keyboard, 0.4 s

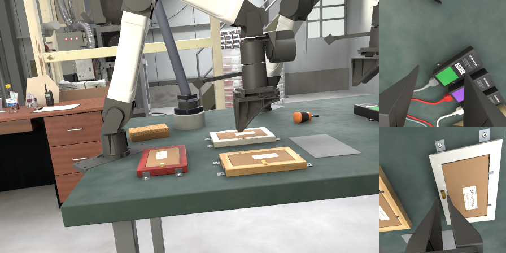R 103 187 767, 1 100 -5, -4 5 100, 15. L 465 122 914, -6 100 3, 70 2 71, 75. Camera 232, -2 22 97, 100 9 0

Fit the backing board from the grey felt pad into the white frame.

R> f5
